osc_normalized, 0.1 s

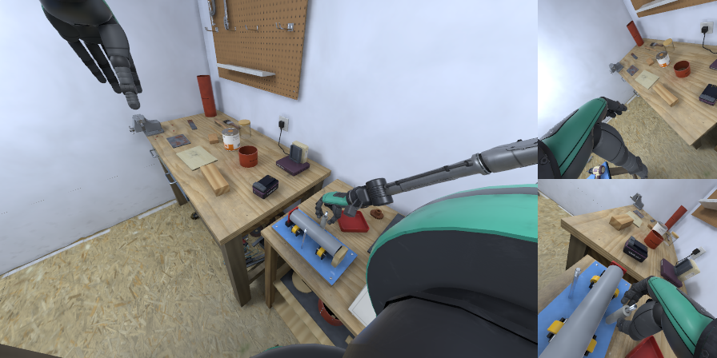R 342 -437 104, 2 6 -100, 98 17 3, 25, tips 15 27 124, 23 67 126, 6 67 125, -10 40 65, -22 39 58. L 498 -7 544, 0 0 -100, -100 0 0, 96, tips 15 12 123, 21 -106 124, 4 -106 125, -13 -107 122, -28 -104 102. Base. Head -30 38. Camera 79 -43 625, 67 -39 -62, -50 -87 0

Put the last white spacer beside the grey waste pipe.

[0.000, 0.000, 0.042, 0.000, 0.000, 0.000, 0.48, 0.000, 0.000, 0.000, 0.000, 0.000, 0.000, 0.000, 0.000, 0.000, 0.000, 0.000, 0.000, -0.001, 0.000, 0.007, 0.000, 0.000, 0.000, 0.000, 0.000, 0.000, -1.00, 0.000, 0.000, 0.000, 0.000, 0.000, 0.000, 0.000, 0.000, 0.000, 0.000, 0.000, 0.000, 0.000, 0.000, 0.000, 0.000, 0.000, 0.000, 0.000, 0.000]
